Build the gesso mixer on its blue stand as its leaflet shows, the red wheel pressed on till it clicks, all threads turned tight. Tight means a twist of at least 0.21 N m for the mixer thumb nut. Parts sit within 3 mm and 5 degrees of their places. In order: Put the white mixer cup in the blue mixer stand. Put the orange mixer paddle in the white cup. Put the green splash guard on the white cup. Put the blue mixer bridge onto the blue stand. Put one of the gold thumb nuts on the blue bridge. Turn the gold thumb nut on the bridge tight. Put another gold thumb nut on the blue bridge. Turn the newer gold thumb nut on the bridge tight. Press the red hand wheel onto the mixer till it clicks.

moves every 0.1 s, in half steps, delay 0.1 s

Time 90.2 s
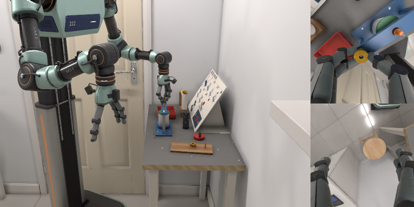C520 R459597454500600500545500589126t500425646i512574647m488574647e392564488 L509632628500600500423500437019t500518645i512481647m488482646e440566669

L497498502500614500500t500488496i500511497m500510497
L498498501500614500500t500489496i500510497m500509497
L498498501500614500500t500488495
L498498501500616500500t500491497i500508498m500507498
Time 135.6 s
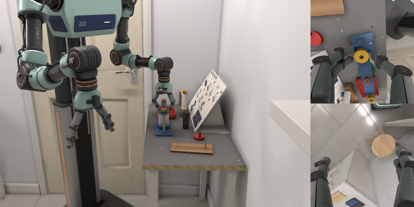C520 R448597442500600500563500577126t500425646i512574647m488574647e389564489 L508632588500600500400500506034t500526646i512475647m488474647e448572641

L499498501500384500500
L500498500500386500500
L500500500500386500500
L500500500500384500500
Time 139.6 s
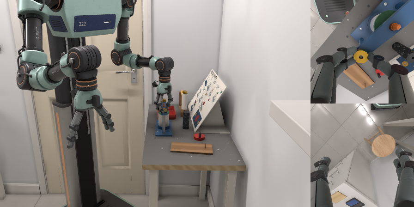C520 R448597442500600500563500577126t500425646i512574647m488574647e389564489 L509632589500600500585500552019t500518645i512482646m488482646e449572641

L500498500500614500500
L499498499499614499500t500493497i500506498m500506498
L499498499500614500500t500499500i500501500m500501500
L499498499500598500500t500501500i500499500m500499500
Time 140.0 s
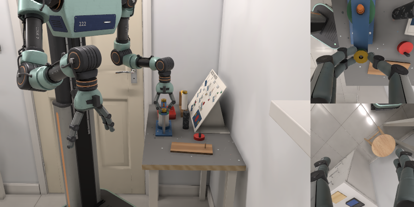C520 R448597442500600500563500577126t500425646i512574647m488574647e389564489 L509632588500600500593500462021t500519645i512481647m488481646e449572641

L500498500500552500500t500502500i500497500m500497500
L499500501500516500500t500504500i500497500m500496500
Lt500504500i500497500m500496500
Li500497500m500497500
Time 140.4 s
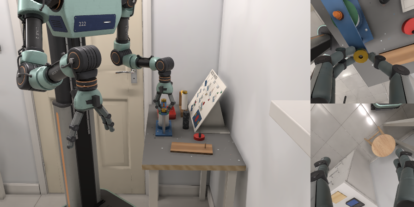C520 R448597441500600500563500577126t500425646i512574647m488574647e389564489 L509632588500600500586500449029t500523645i512477647m488477646e449572640

Lt500502500
Lt500502500
L497498503t500502500
hold
L497498503
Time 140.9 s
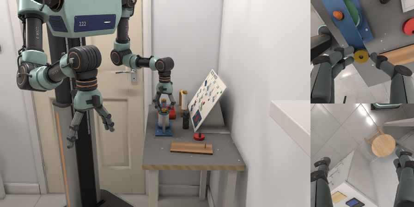C520 R448597442500600500563500577126t500425646i512574647m488574647e389564489 L509632588500600500586500450033t500525645i512476647m488476646e449572641

Lm500499500
Lt500501500
L499500501499498501500
L499500501500464500500
L500498503500418500500
L500498503499392499500
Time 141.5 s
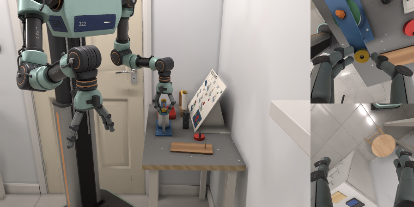C520 R448597442500600500563500577126t500425646i512574647m488574647e389564489 L508632588500600500594501466034t500526645i512476647m488475646e449572641

L498498504500386500500
L498498504500384500500
L500498503500384500500
L498500504500386500500
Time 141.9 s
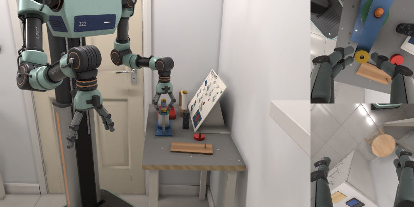C520 R448597442500600500563500577126t500425646i512574647m488574647e389564489 L508632589500600500583500555034t500526645i512475647m488475646e449572642

L498500504500386500500
L497498503500384500500
L497498503500388500500
L497498503500386500500
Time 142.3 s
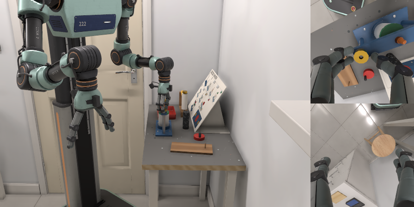C520 R448597442500600500563500577126t500425646i512574647m488574647e389564489 L508632589500600500525500597034t500526645i512475647m488475646e449572642

L497498503500386500500
L497498500500386500500
L497500500500386500500
L497500500500386500500
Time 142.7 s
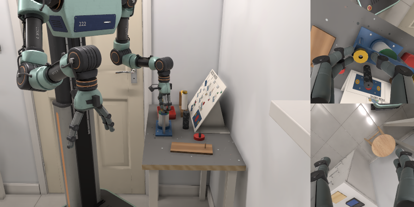C520 R448597442500600500563500577126t500425646i512574647m488574647e389564489 L508632589500600500446500584034t500526645i512475647m488475646e448572642

L497498500500384500500
L497498500500384500500
L499498499499388499500
L499500499499388499500
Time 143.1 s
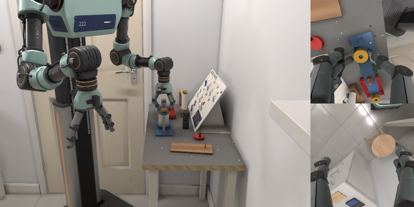C520 R448597442500600500563500577126t500425646i512574647m488574647e389564489 L508632589500600500401500515034t500526645i512475647m488475646e448572641

L499500501500386500500
L499498501500386500500
L500498500500388500500
L500498500500386500500
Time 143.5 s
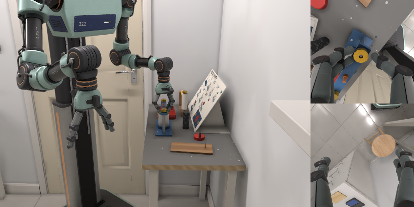C520 R448597442500600500563500577126t500425646i512574647m488574647e389564489 L508632588500600500422500438034t500526645i512475647m488475646e448572641

L501498501500384500500
L501498501500386500500
L501500501500386500500t500498500i500502500m500502500
L501500501500386500500t500495499i500504499m500504499
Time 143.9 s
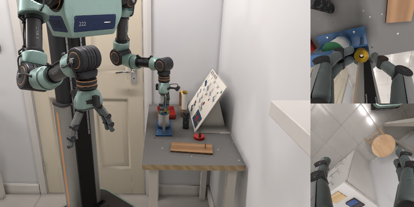C520 R448597442500600500563500577126t500425646i512574647m488574647e389564489 L508632588500600500494500400034t500526645i512476647m488475646e448572641

L501498501500390500500t500499500i500502500m500501500
L500498503500422500500t500493499i500506499m500505499
Lt500500501i500500501m500500501
Lt500493499i500505499m500505499
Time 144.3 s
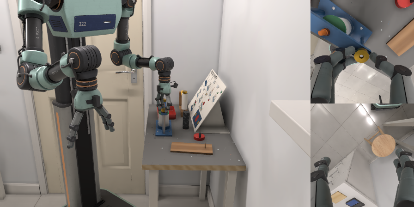C520 R448597442500600500563500577126t500425646i512574647m488574647e389564489 L508632588500600500556500417026t500522645i512479646m488478646e449572641

L499498501500500500500t500502501i500501501m500501501
Li500505500m500504500
Li500499500
Lm500504500
Lm500504500
Lt500497499i500502500m500501500
Lt500486495i500511497m500509497
Lt500482493i500514495m500512495
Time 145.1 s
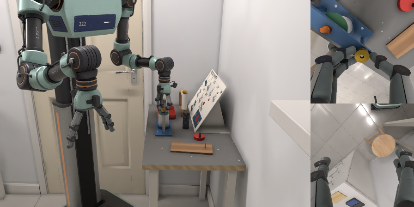C520 R448597442500600500563500577126t500425646i512574647m488574647e389564489 L508632588499600500556500417024t500522645i512480647m488482647e449572641

Lt500485495i500512496
Lt500483493i500514495m500514495
Lt500480492i500516494m500516494
Lt500480491i500517493
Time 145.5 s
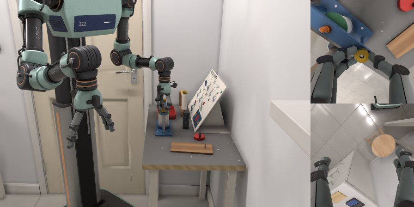C520 R448597442500600500563500577126t500425646i512574647m488574647e389564489 L508632588499600500556501417020t500520645i512482646m488484646e449572641

Lt500478490i500518493m500517493
Li500519493
Lt500478490m500518493
L500498503500516500500t500477489i500520492m500519492
L499498501500558500500t500476489
